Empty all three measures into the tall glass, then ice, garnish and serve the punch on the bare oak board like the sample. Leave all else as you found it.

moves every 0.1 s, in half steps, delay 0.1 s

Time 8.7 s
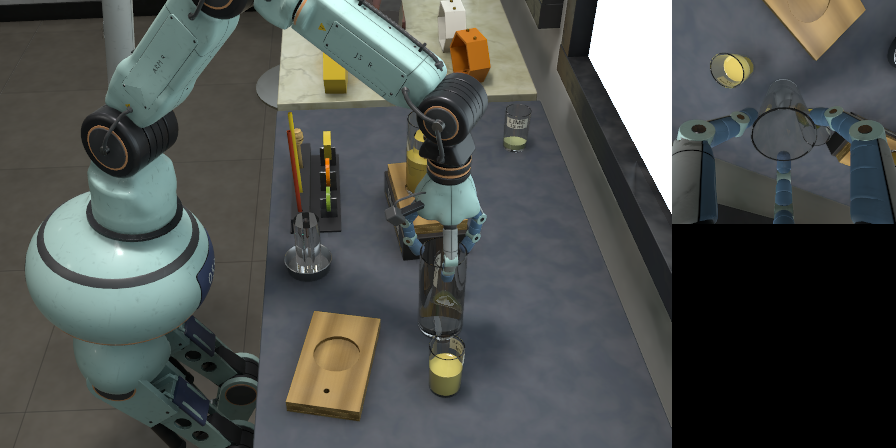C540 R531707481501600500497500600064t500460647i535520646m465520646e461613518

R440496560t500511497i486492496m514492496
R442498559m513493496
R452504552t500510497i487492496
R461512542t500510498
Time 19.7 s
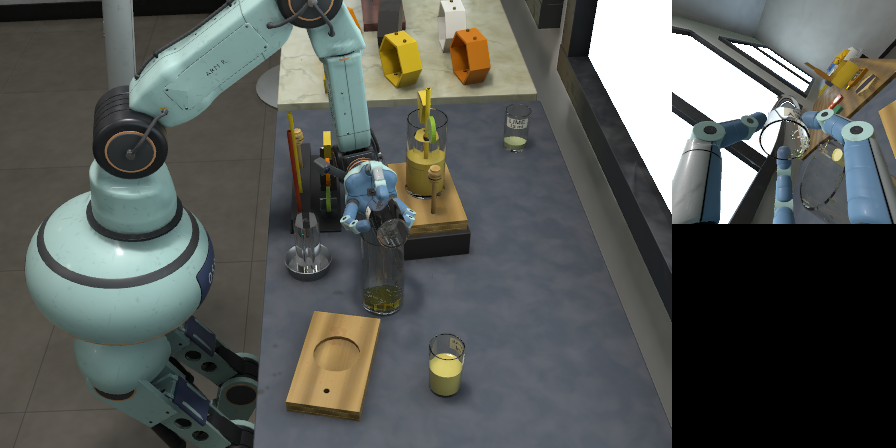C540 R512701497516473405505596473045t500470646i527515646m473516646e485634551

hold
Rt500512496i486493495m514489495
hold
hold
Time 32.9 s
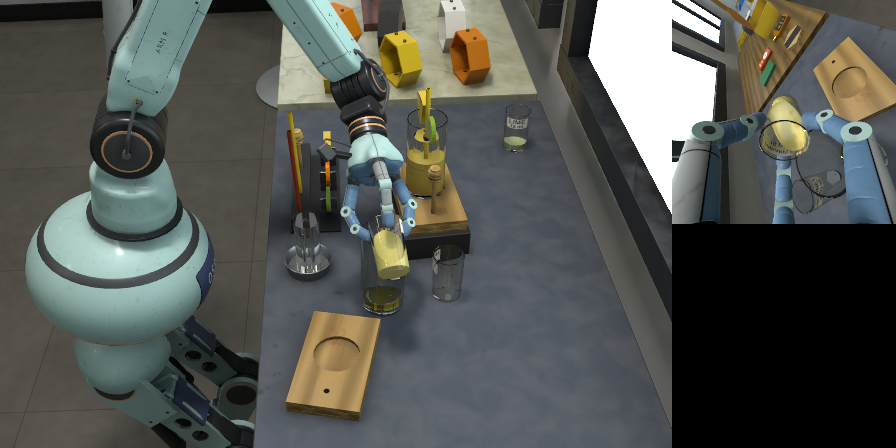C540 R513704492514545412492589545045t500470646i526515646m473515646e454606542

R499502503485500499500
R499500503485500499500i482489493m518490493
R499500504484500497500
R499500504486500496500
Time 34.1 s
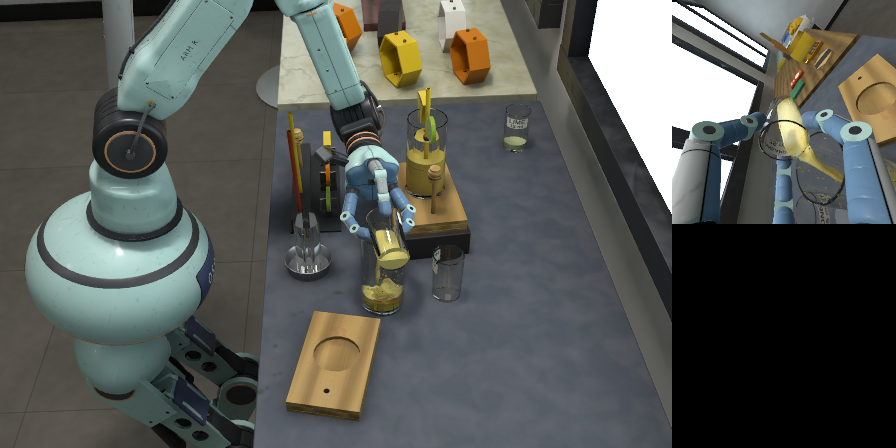C540 R513703494516513402498599513045t500470646i526515646m473515646e469616548

R499498504484500497500
R499498504484500497500t500512496i484491494m516491494
R499498504485500499500
R499500503485500499500m515491494
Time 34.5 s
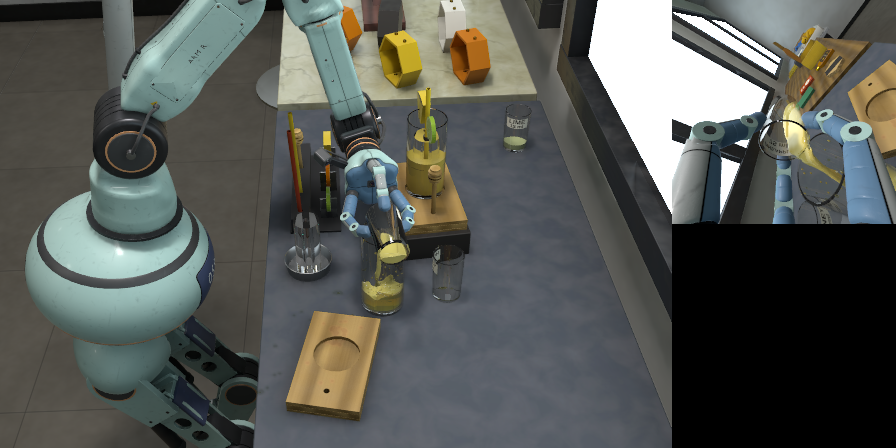C540 R512702495516501401500600502045t500470646i526515646m473515646e474621549

R499498503484500497500
R499498503484500497500
R499498503484500497500m515491495
R499498503482500497500
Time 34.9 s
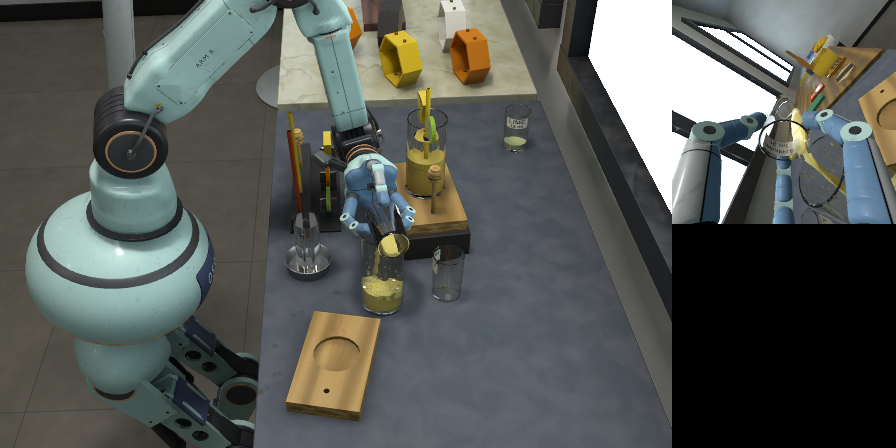C540 R512702496516490402502600490045t500470646i526515646m473515646e479626551

R499500504482500497500
R501500504484500497500
R501498504485500499500t500511496i485491494
R499498503489500499500
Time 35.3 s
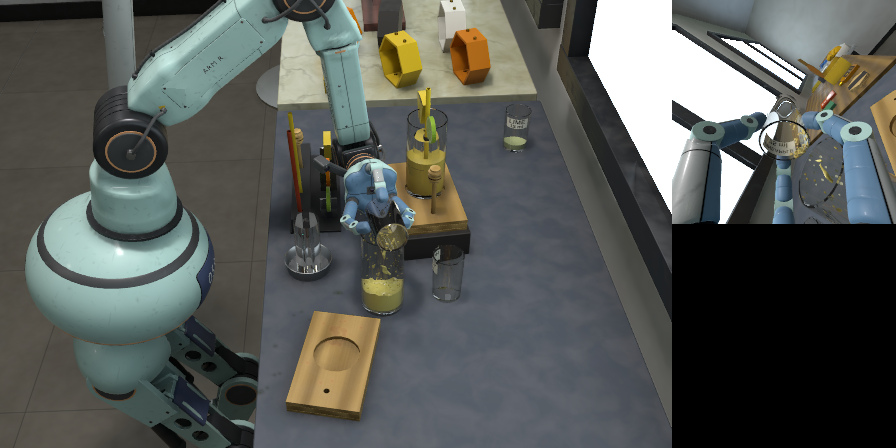C540 R512701497515478404504597478045t500470646i526515646m473515646e484632551

R498500501494500500500
hold
hold
R500498500
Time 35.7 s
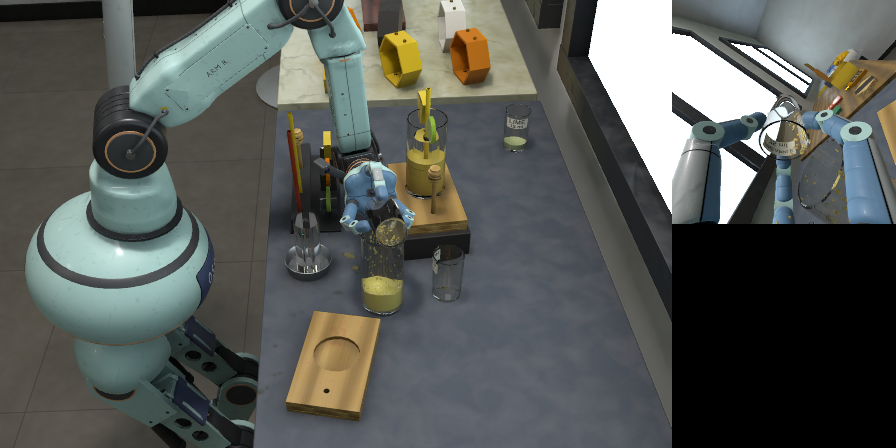C540 R512701497515472405504596473045t500470646i526515646m473515646e486635551

hold
hold
hold
hold
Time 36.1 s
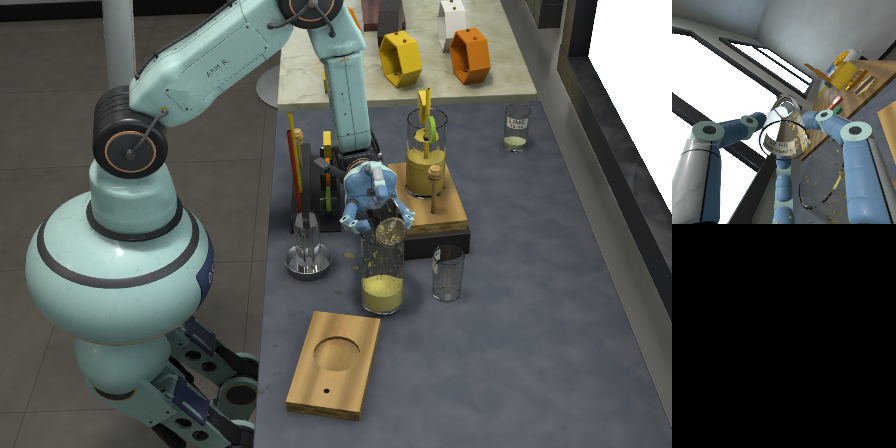C540 R512701497515472405504596473045t500470646i526515646m473515646e485634551

hold
hold
hold
hold
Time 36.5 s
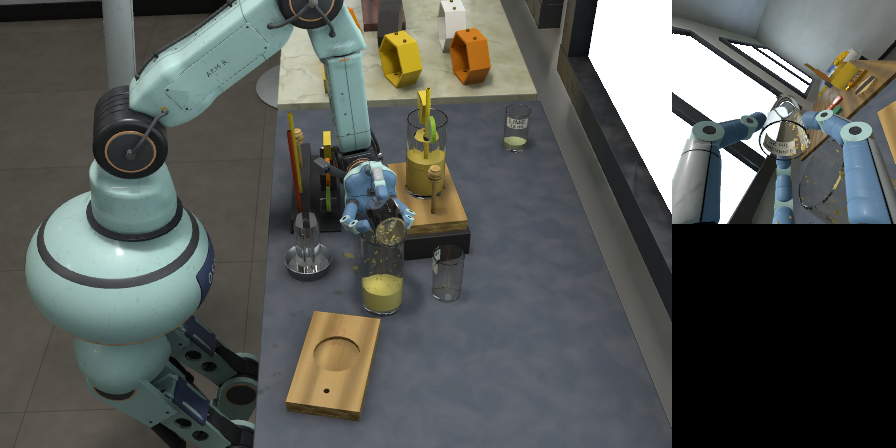C540 R512701497515473405504596473045t500470646i526515646m473515646e485634551

R500500500504500499500
R501500497509500501500
R501502496518500503500
R500502494524500503500
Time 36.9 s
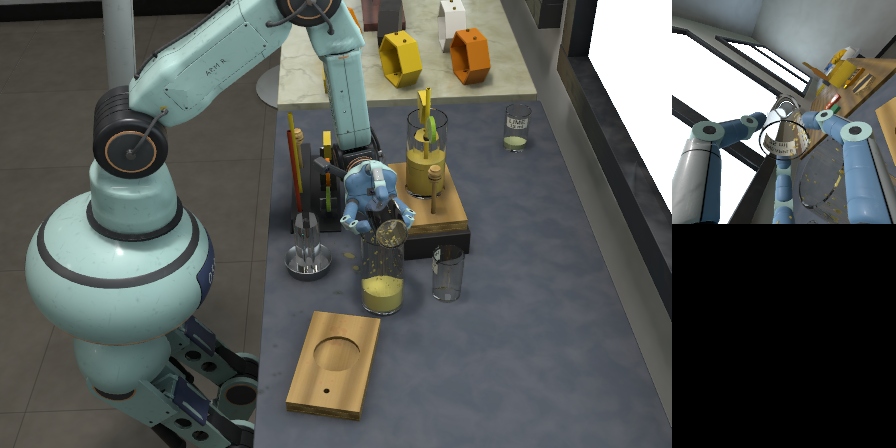C540 R512701497515476404504597476045t500470646i526515646m473515646e484633551

R500502494531500505500i486491494m515492494
R502502493533500506500
R501502491535500505500
R501502491535500505500
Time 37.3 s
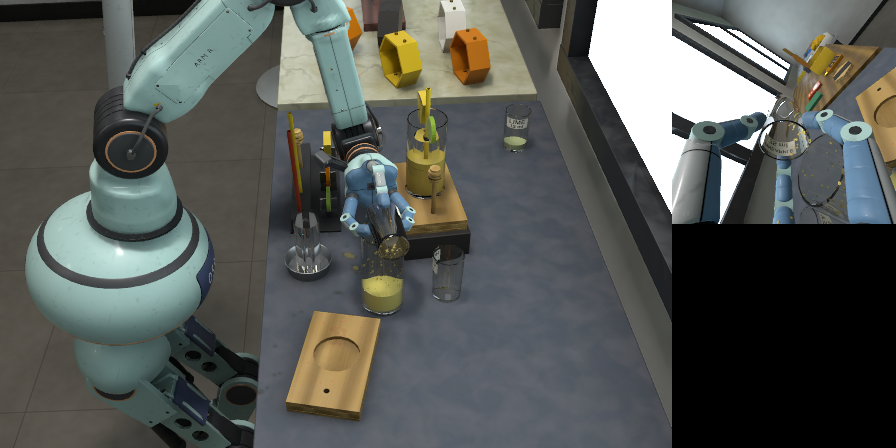C540 R512702496516497401500600497045t500470646i527515646m473516646e476623550

R501500491535500505500
R501500491535500505500
R501500491533500506500
R503498491535500505500
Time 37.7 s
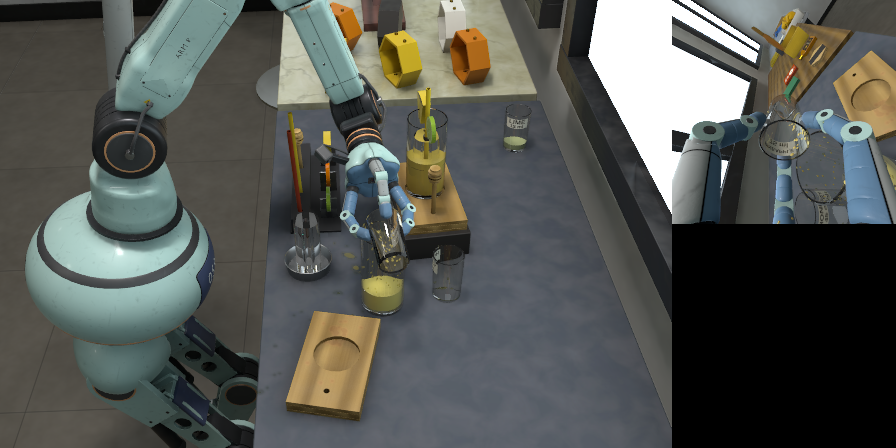C540 R513704494516524404496597524045t500470646i527515646m473516646e464612546

R506496485535500505500
R510496478535502505500
R517496467535502505500
R522496457535500505500
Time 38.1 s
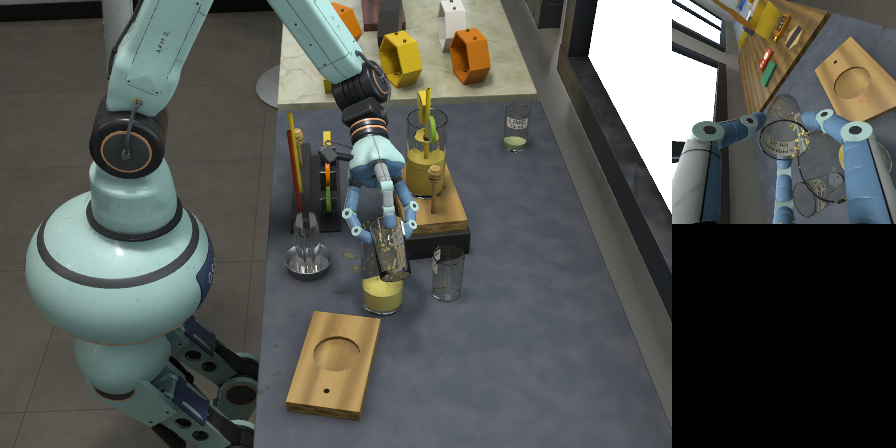C540 R514704490513549414492587549045t500470646i527515646m473516646e453605541

R527496449535500505500t500512496i484492494m515491494
R530498444537500505500
R530502444537500505500
R528508444535498505500
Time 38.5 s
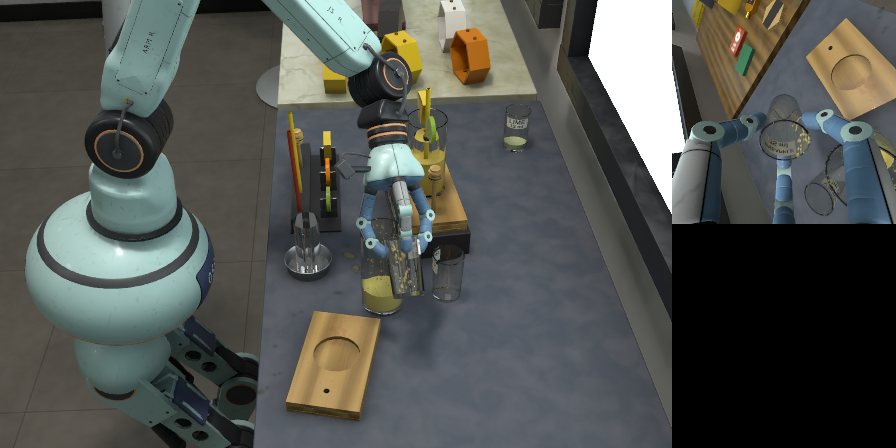C540 R519704480511571431489570570045t500470646i527515646m473516646e449603535

R526518450535498505500
R524530452535500505500
R523538455535500505500
R520542460535498503500
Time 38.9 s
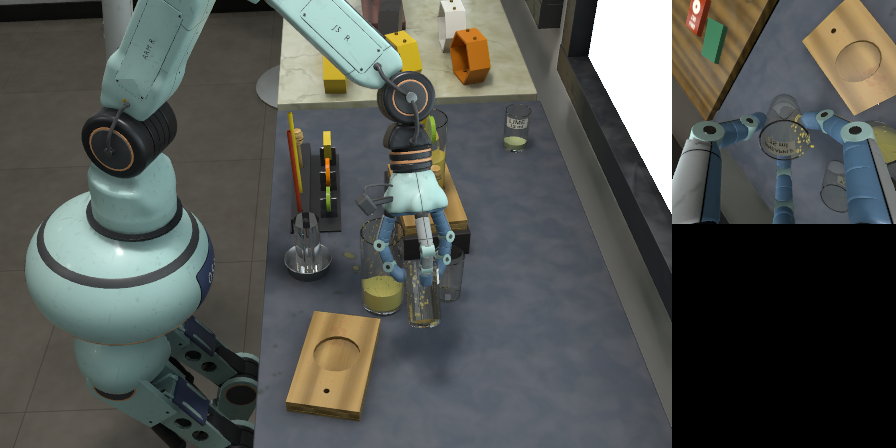C540 R525708469507588453486548587045t500470646i526515646m473516646e454607526

R520544460535498503500
R520546460535500505500
R520546460535500505500
R519544462533500504500
